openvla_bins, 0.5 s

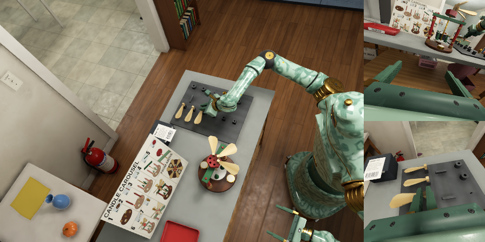R 110 -74 1333, -52 5 85, 38 -88 29, 10. L 415 445 1106, -82 -26 51, 45 -85 29, 110. Base. Camera 1263, -20 -45 -87

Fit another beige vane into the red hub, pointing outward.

117 165 42 119 117 108 0 128 128 128 128 128 128 255 128 128 128
